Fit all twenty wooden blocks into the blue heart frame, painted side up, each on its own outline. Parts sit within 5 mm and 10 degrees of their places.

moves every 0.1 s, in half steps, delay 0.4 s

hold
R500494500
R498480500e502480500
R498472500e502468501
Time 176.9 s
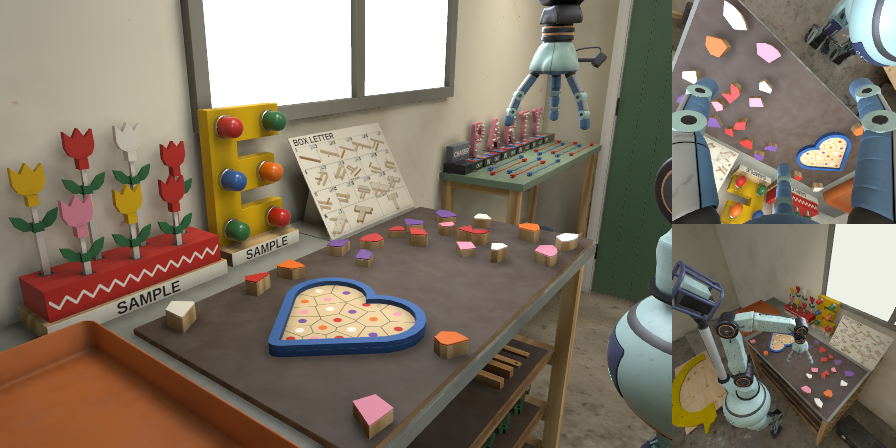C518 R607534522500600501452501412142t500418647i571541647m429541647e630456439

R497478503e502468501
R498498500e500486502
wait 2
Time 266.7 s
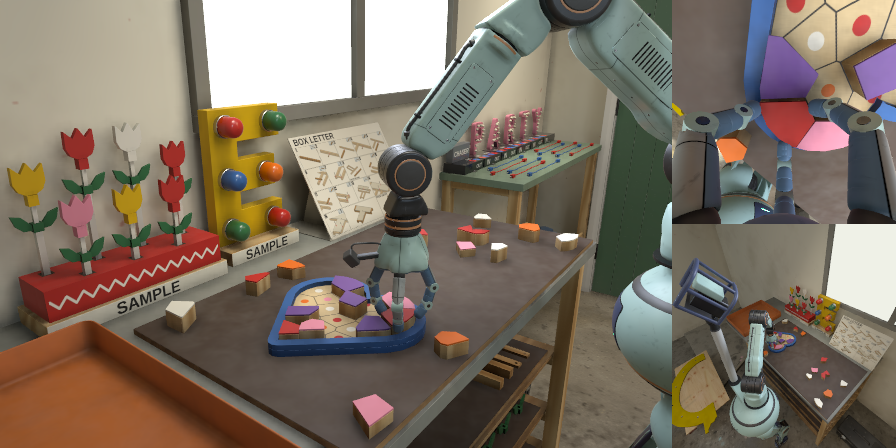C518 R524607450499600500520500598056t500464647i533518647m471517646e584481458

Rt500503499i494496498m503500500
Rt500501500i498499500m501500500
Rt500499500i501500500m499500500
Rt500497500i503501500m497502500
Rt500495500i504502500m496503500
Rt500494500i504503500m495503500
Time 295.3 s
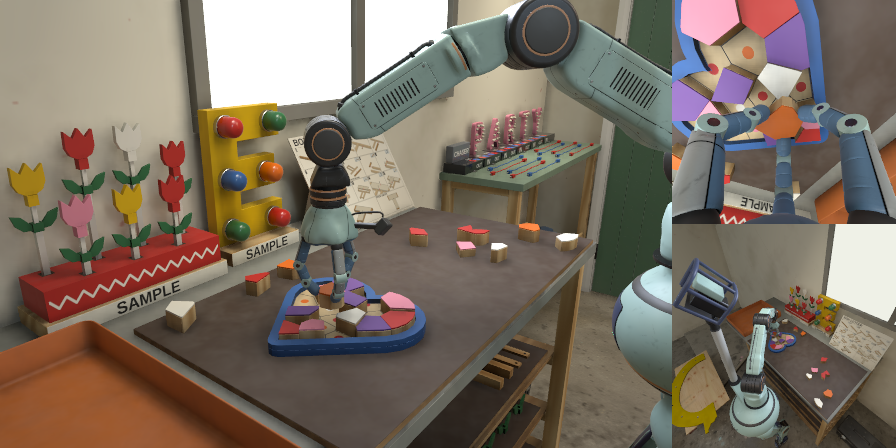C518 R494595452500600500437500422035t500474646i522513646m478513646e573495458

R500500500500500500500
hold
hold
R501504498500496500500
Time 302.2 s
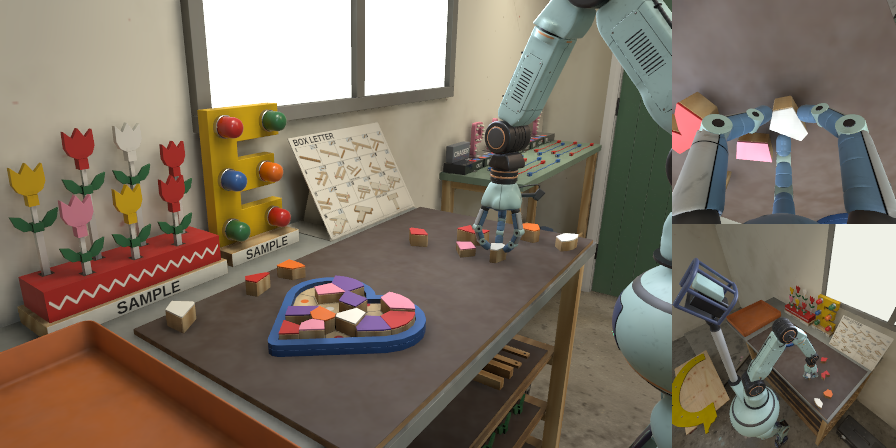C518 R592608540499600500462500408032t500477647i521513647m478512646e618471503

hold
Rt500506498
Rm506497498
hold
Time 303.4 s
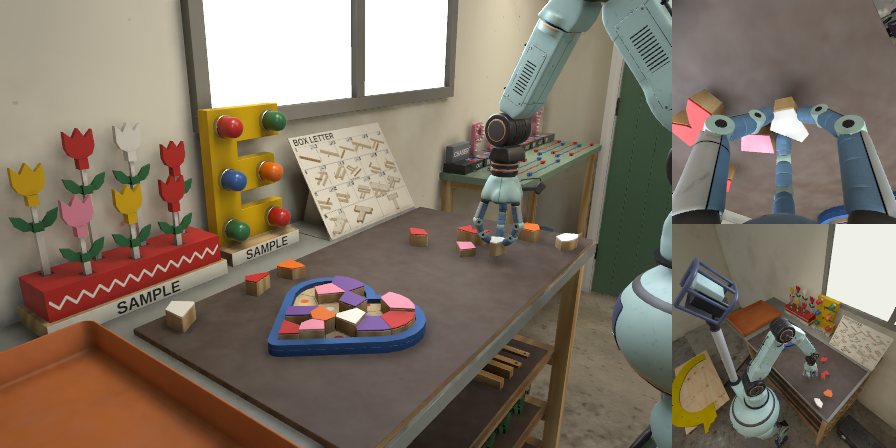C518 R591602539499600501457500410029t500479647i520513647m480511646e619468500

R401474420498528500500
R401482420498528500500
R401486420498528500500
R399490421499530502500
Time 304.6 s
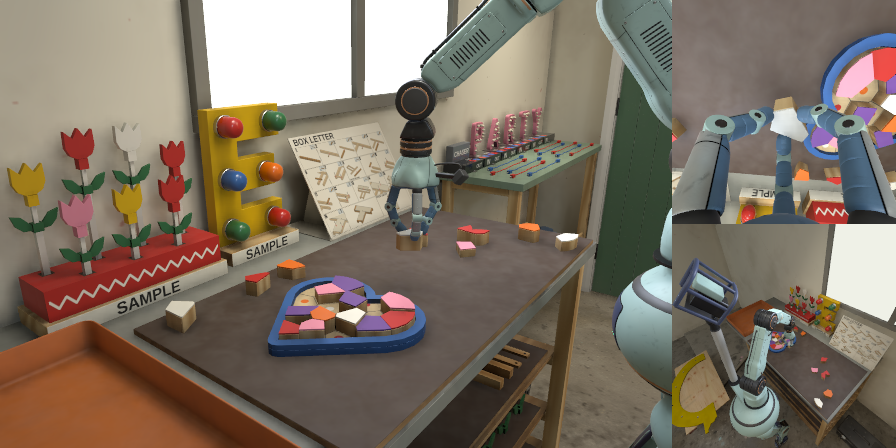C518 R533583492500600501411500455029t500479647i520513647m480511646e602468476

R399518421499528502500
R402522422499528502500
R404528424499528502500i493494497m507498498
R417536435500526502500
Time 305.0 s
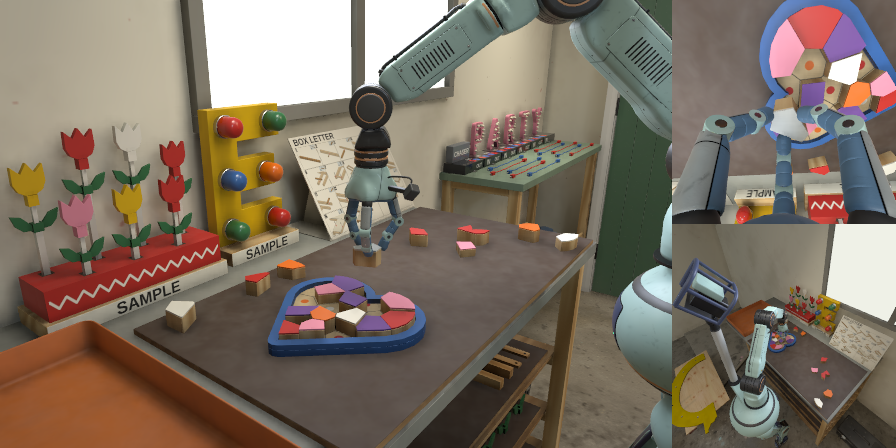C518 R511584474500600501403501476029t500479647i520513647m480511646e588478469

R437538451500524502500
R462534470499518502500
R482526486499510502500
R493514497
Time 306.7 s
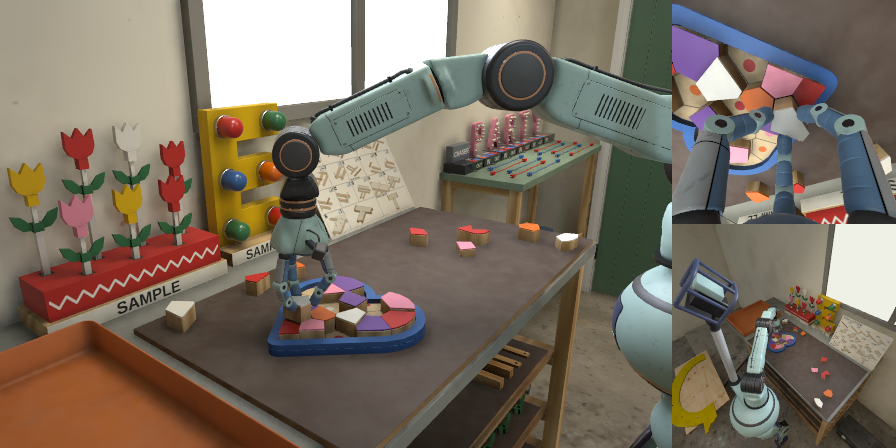C518 R482599452499600500401499510029t500479647i521512647m480512646e565511457

hold
hold
Rt500503499i496498499m503499499
Rt500499500i499500500m501500500
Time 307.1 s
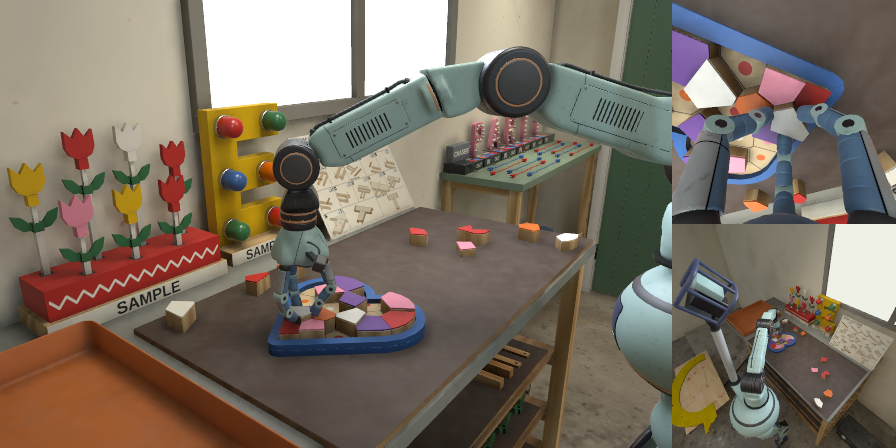C518 R482604452499600500401499510029t500479647i521512647m480512646e565512457

Rt500498500i502501500m498501500
Rt500495500i504502500m496502500
Rt500492500i505502499m495503500
Rt500491500i503501499m497502500
Rt500493500i500500499m499500500
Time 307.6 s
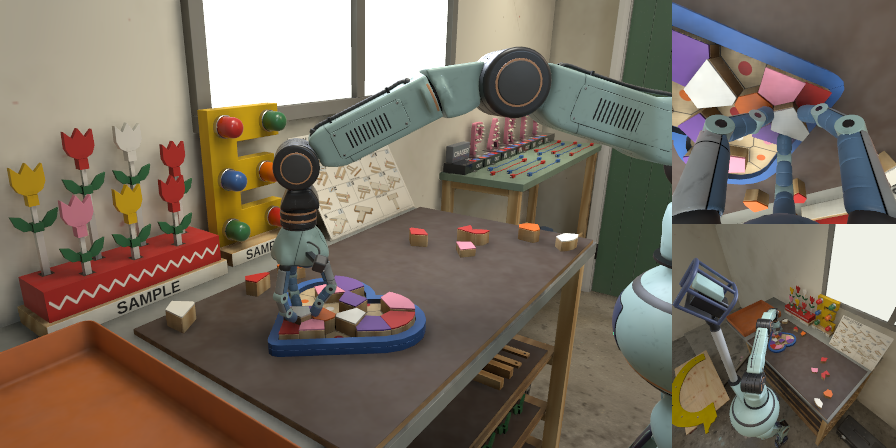C518 R482604452499600500401499510030t500479647i521513647m480512646e565513457

Rt500495500i499499500
R500490500i500500501m499500500
R502472501500498500500
R520462522500496500500t500501500
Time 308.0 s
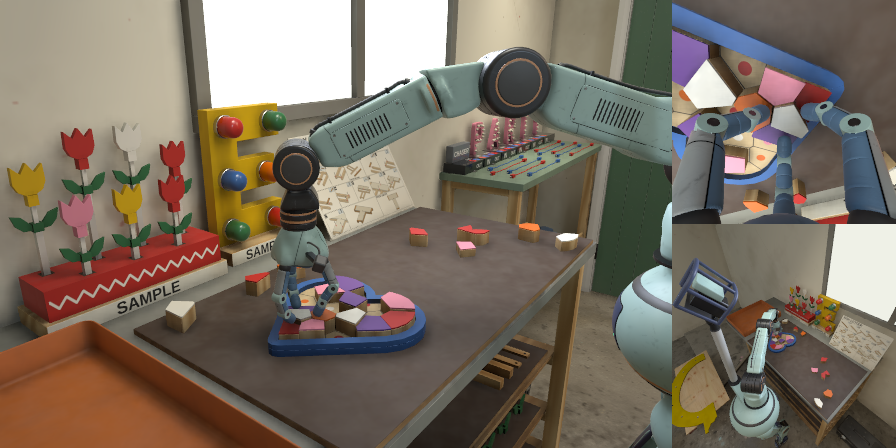C518 R482604452499600500401499510041t500472646i526515647m475515646e565513457

R549466559500494500500t500503500i500500499
R574474588500494500500
R583482600500494500500
R585488601500492498500
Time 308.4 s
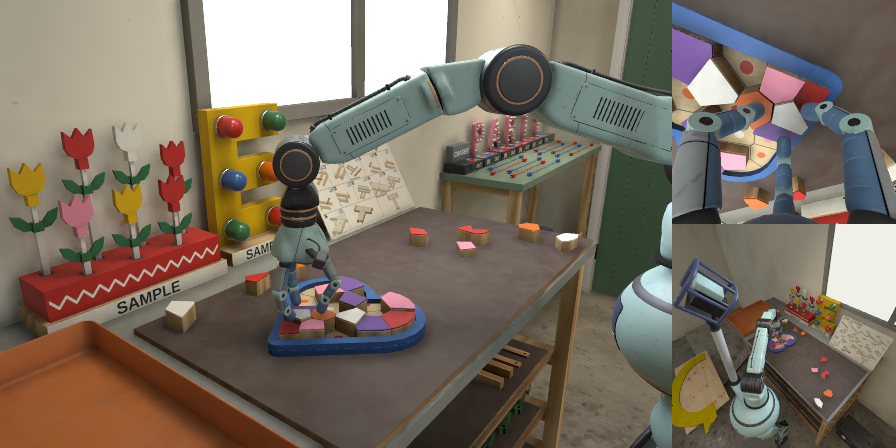C518 R482601452499600500400499510044t500468646i526515647m475514646e565511457

R585492601500492498500
R585494601500492500500
R586496603502494500500
R586498603501494498500
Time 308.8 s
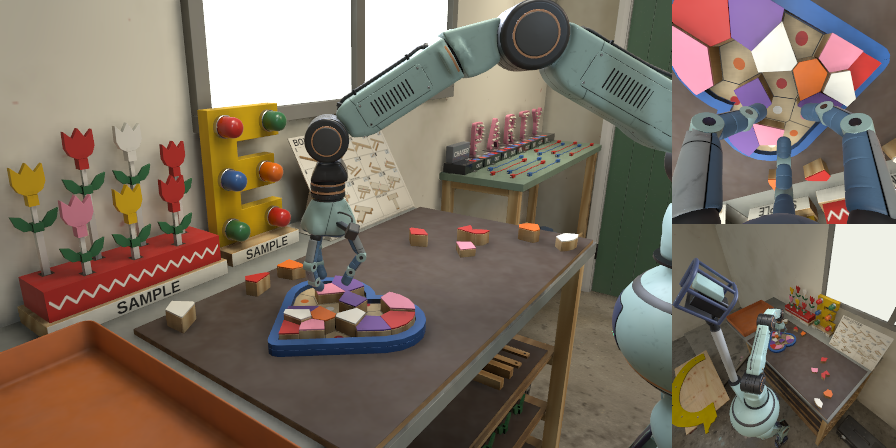C518 R496596468498600500400498505043t500471646i525515646m475515647e574494465

R583500602501492498500
R583500602500492498500
R585502599500494498500
R585502601502494500500
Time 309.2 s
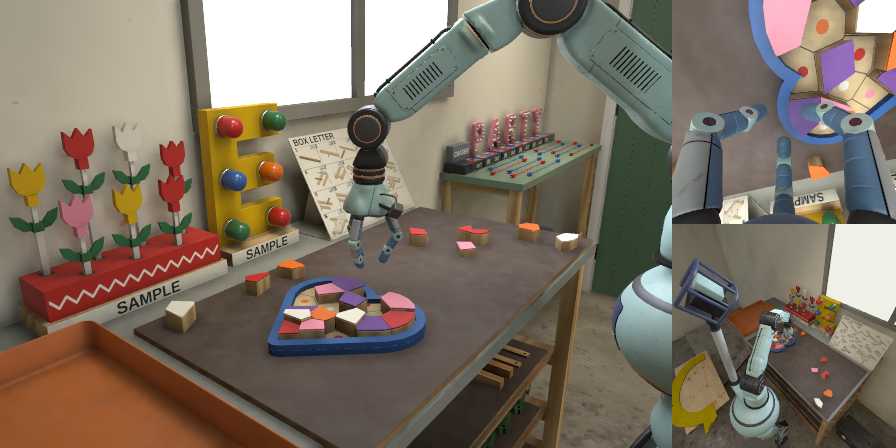C518 R515594490498600500400498500043t500471646i525515646m475515647e586482476

R583504600502492500500
R583506600501492498500
R583508602501494498500
R583508600500494500500
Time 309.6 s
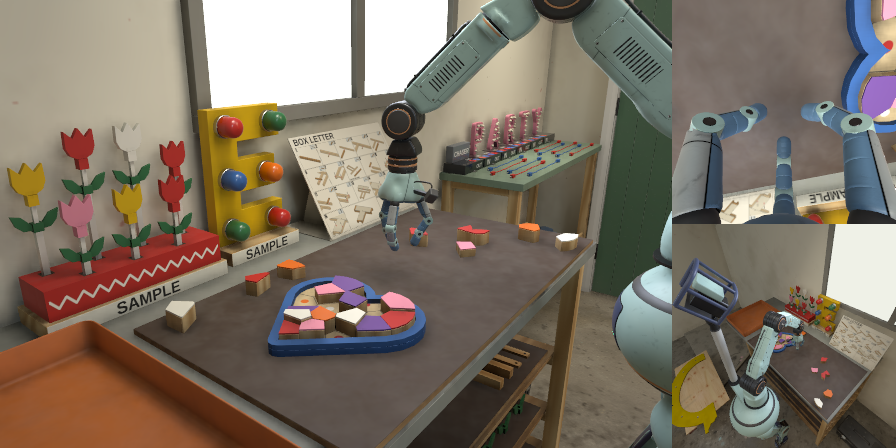C518 R533595512499600500400499494043t500471646i525515646m475515647e595476486

R583510600500494500500
R583512600502492500500
R580516598502492500500
R577520593502494500500
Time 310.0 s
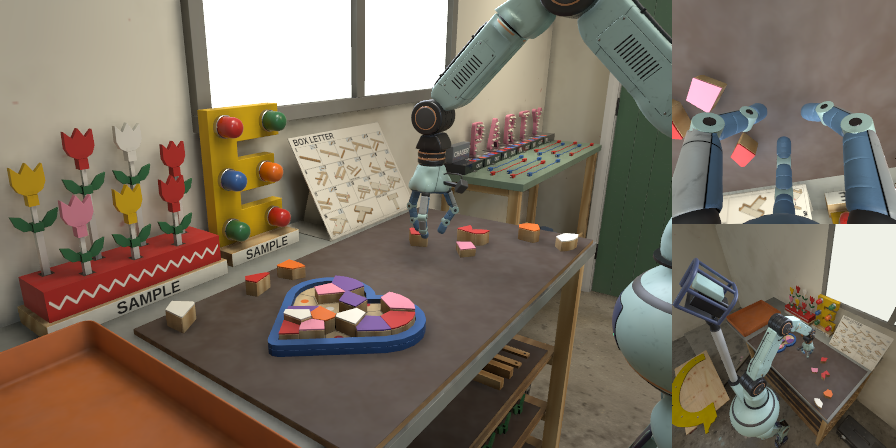C518 R552596535499600500401499488043t500471646i525515646m475515647e603475496

R565522577502494500500
R546522557
R529518534501498498500
R512512518501498498500
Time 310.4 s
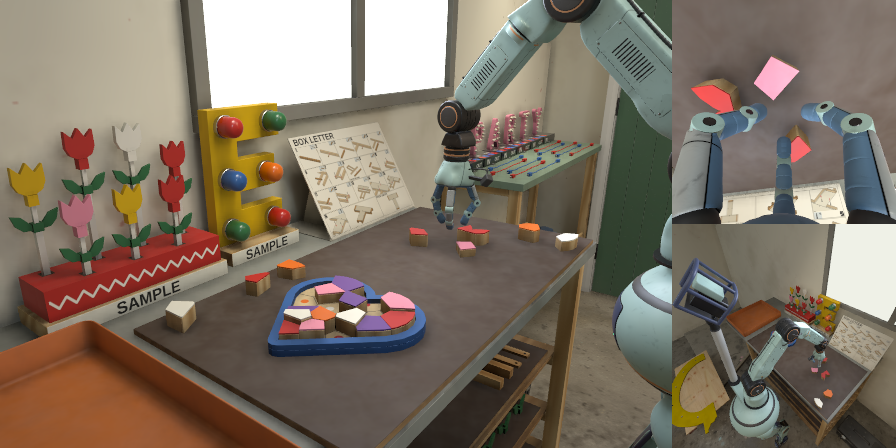C518 R570598556499600500401499483043t500471646i525515646m475515647e611477507

R503506505
R500502500500500500500
hold
R500500500
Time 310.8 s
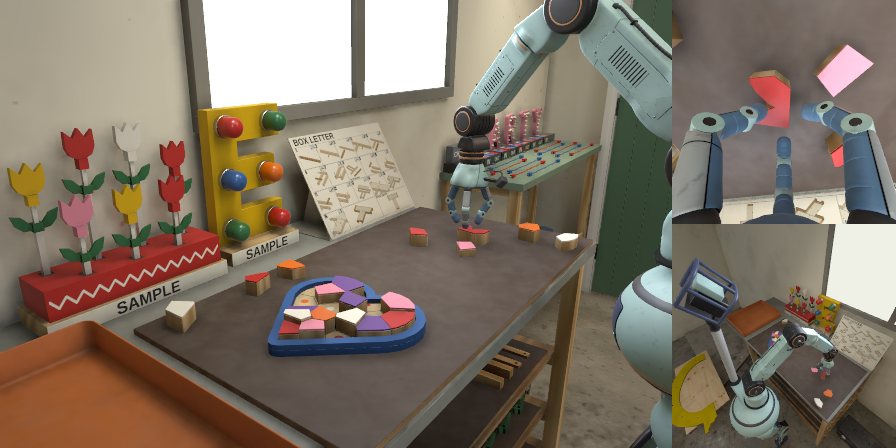C518 R581603570499600500402499480043t500471646i525515646m475515647e615481515

R498502500
R497508503
R497512503
R499516502
R498516500
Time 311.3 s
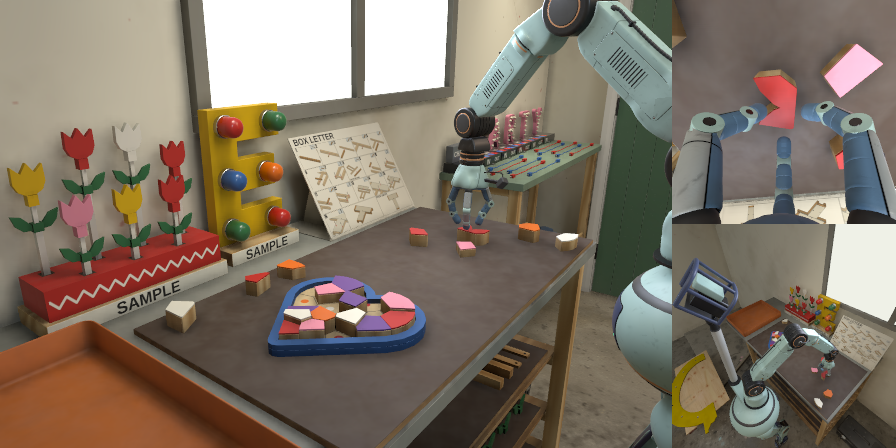C518 R581604570499600500402499479043t500471646i525515646m475515647e614482516

R500514500
R500508500
hold
hold
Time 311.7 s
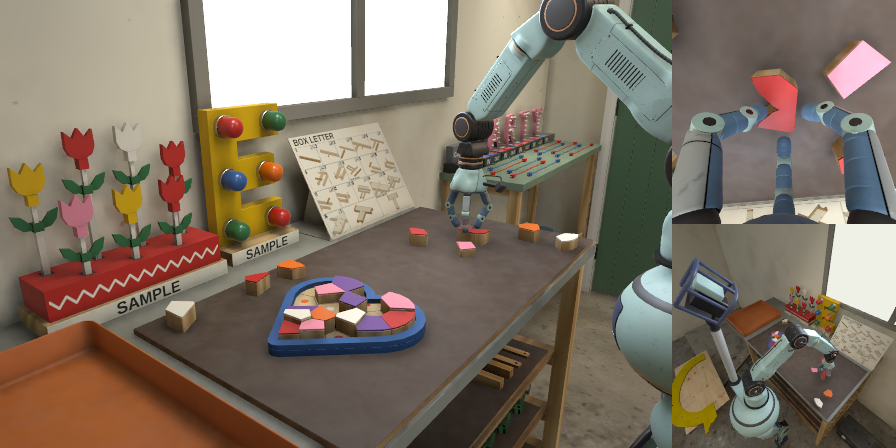C518 R581607571499600500402499479043t500471646i525515646m475515647e614484517

Rt500504500i497498500m504498500
hold
Rt500504500i497498500m504498500
Rt500504500i497498500m504498500
Rt500504500i497498500m504498500
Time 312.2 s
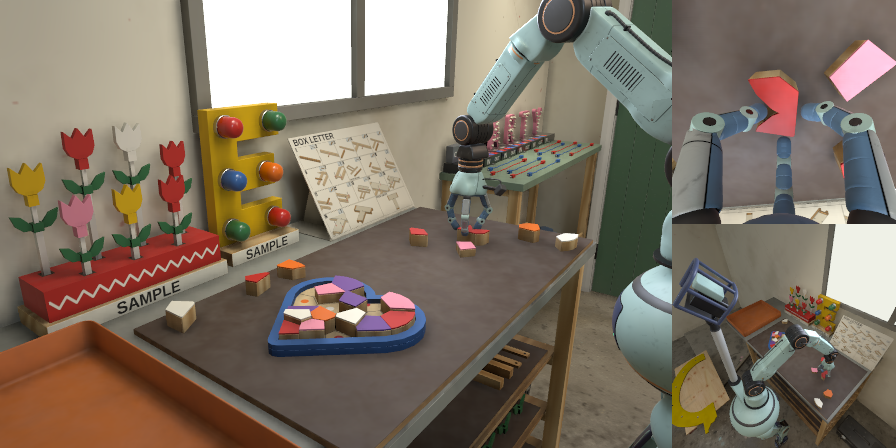C518 R581608571499600500402499479042t500471646i525515646m475515647e613485518

Rt500504500i497498500m504497500
Rt500501500i499500500m501499499
Rt500503498i495497498m505497497
Rt500505498i493496497m507496497
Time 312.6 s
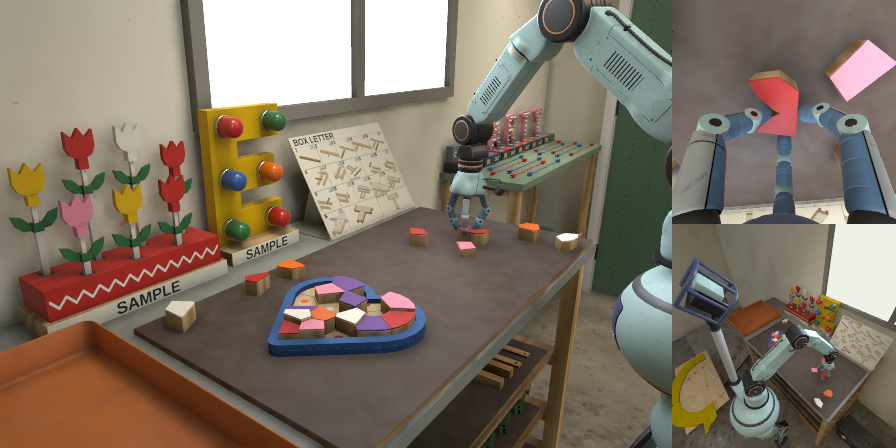C518 R581608571499600500402499479033t500476646i522513646m479512647e613485518

Rt500506498
hold
Rm505496498
Ri494496498
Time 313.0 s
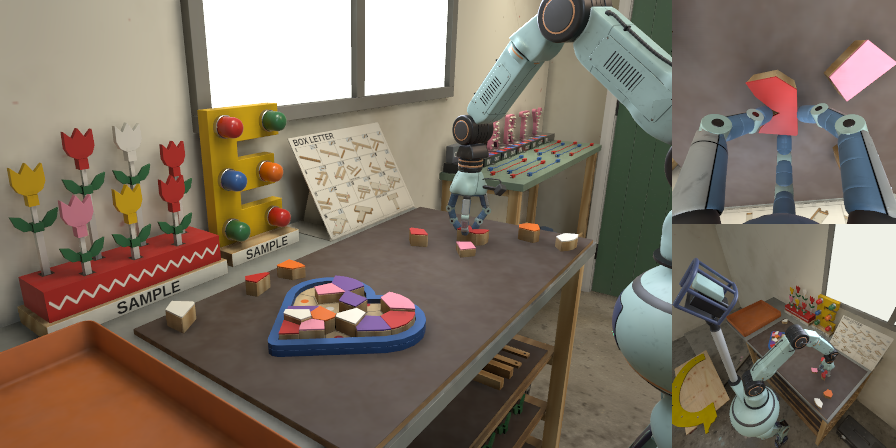C518 R581608571499600500402499479030t500477646i520512646m481511646e613485518

Rm505495498
hold
R500488500
R500470500
R494442491
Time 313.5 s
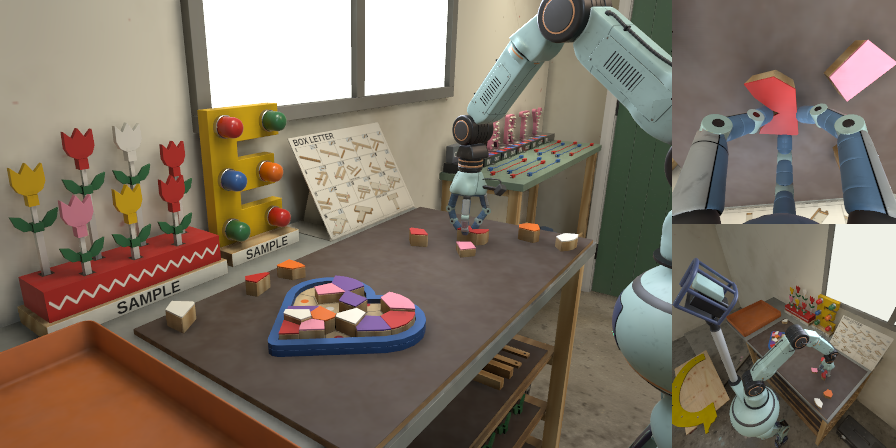C518 R581608571499600500402499479028t500478646i520512646m482511646e613485518

R482416475
R461416447
R438440420
R422464403500502500500
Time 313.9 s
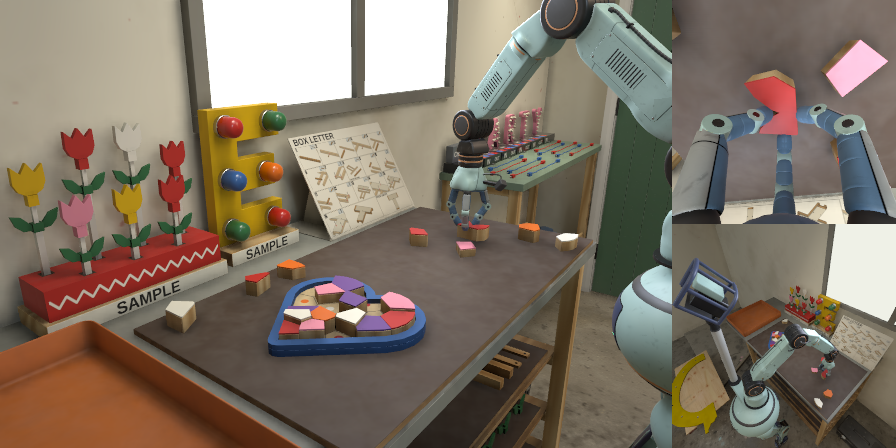C518 R581604571499600500402499479028t500478646i520512646m482511646e614483517

R418478396
R418484394
R418490396498502500500
R416494394
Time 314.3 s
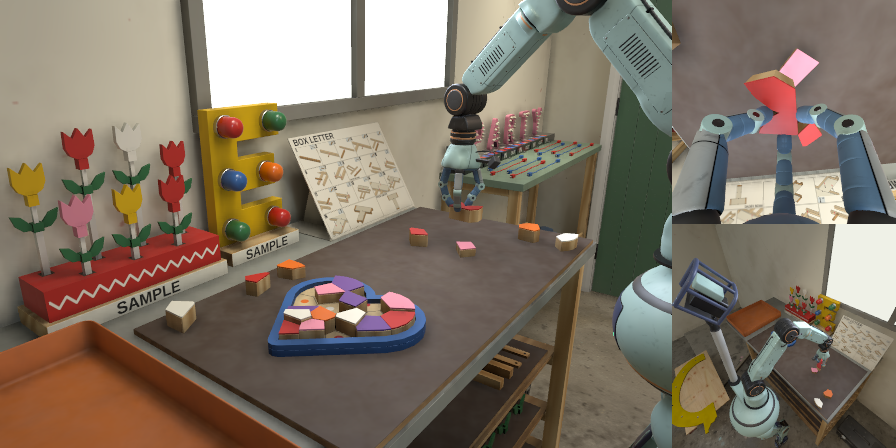C518 R570588557499600501402499479028t500478646i520512646m482511646e614473505

R416498394
R416500394
R416504396498502500500i495495498m504495498
R416506394
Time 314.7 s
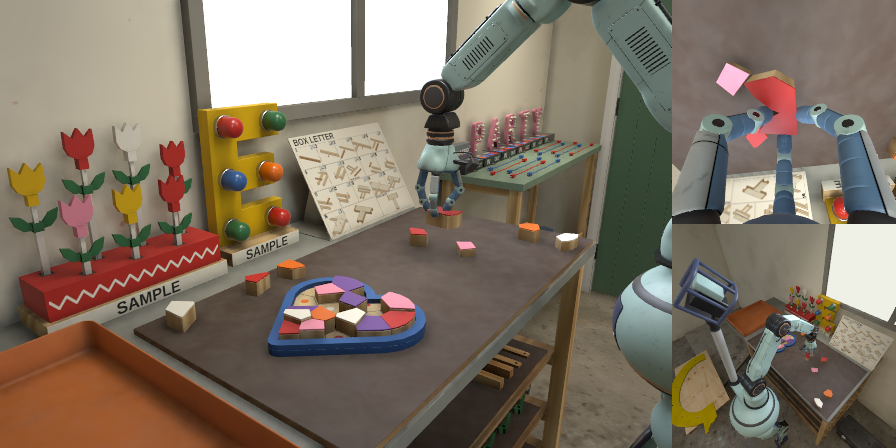C518 R552585534499600501402499481028t500478646i520512646m482511646e609470493

R418510396
R416516394500502500500
R419522398
R424528405
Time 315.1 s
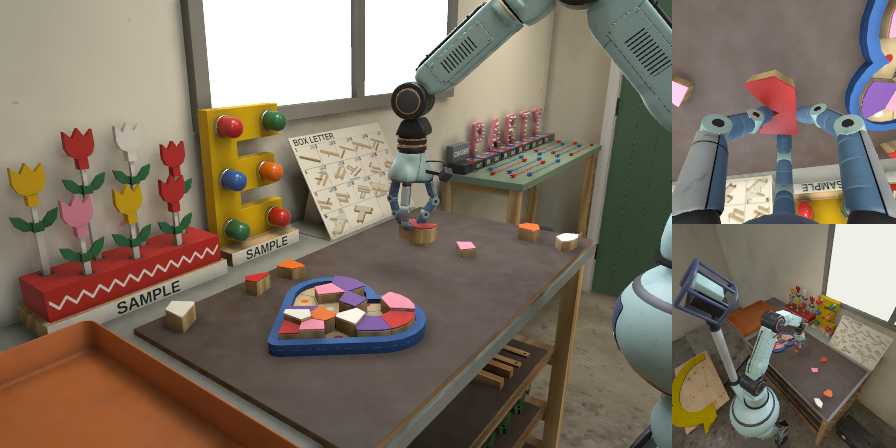C518 R534585511499600501402500482028t500478646i520511646m482511646e601472484

R436532418
R454532443
R474528469
R489520488499502502500
